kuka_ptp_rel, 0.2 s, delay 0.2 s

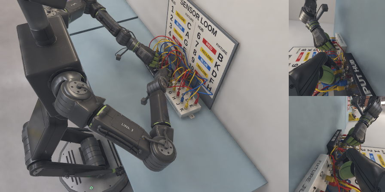R joints 59 51 -81 119 -149 35 160, 489 -83 69, 74 1 -67, 0 100 2, 2, tips 16 36 124, 16 59 126, 7 45 63, -10 43 56, -21 42 51. L joints 72 49 -98 118 16 -26 6, 487 54 72, 73 -10 -67, 1 99 -13, 2, tips 15 -34 124, 16 -57 126, 7 -45 63, -11 -43 56, -22 -42 51. Torso joints 437. Base. Camera 68 -683 896, 26 55 -79, 91 -42 0

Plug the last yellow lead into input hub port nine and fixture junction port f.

R: PTP_REL {A1 -0.68, A2 -0.10, A3 0.64, A4 -0.14, A5 0.16, A6 0.07, A7 -0.58}
R: GRIP(0.0)
L: PTP_REL {A1 -0.11, A2 -0.05, A3 -0.01, A4 -0.22, A5 -0.08, A6 0.16, A7 -0.01}
L: GRIP(0.6)
